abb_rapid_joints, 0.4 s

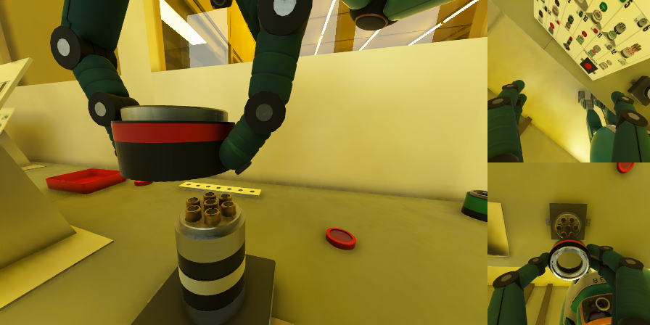R joints 111 47 -60 129 109 -96 -126, 290 -42 187, 0 0 -100, -58 -81 0, 52, tips 0 -35 145, 12 34 147, -12 35 147. L joints 115 105 -60 124 -65 100 -41, 361 329 308, 24 0 -97, 0 -100 0, 126, tips 0 75 145, 12 -74 147, -12 -74 147. Torso joints 448. Base. Camera 190 -37 192, 89 -39 -22, -40 -91 0
T_ROB_R: MoveAbsJ [110.5,46.7,-60.2,129.0,109.1,-96.1,-125.7], vmax, fine, tool0;
T_ROB_R: g_MoveTo 52.0;
T_ROB_R: Set_thumb [0.0,-34.6,145.3];
T_ROB_R: Set_index [11.5,33.9,146.7];
T_ROB_R: Set_middle [-11.5,35.0,146.8];
T_ROB_L: MoveAbsJ [114.6,105.2,-59.7,123.6,-64.9,100.1,-40.6], vmax, fine, tool0;
T_ROB_L: g_MoveTo 126.1;
T_ROB_L: Set_thumb [0.0,75.1,145.4];
T_ROB_L: Set_index [11.5,-74.1,146.5];
T_ROB_L: Set_middle [-11.5,-74.1,146.5];
Set_torso [448.3];
Set_base [0.0,0.0,0.0];

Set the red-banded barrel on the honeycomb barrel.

T_ROB_R: MoveAbsJ [105.2,49.9,-61.9,128.3,103.7,-95.8,-132.3], vmax, fine, tool0;
T_ROB_R: g_MoveTo 37.1;
T_ROB_R: Set_thumb [0.0,-18.7,142.2];
T_ROB_R: Set_index [11.5,21.7,144.6];
T_ROB_R: Set_middle [-11.5,21.8,144.8];
Set_base [0.0,0.2,0.0];
